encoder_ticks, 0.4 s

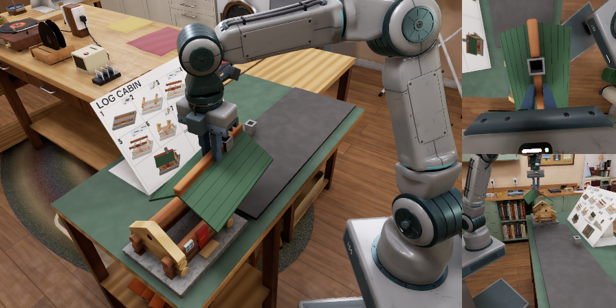R joints -112 -23 -104 90 -23 84 132, 503 -97 267, 0 -1 -100, -84 55 0, 15. Torso joints 455. Camera 457 456 721, 1 -77 -64, -100 4 -6
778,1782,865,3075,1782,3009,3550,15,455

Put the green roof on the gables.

620,1739,796,3059,1755,2982,3719,0,455
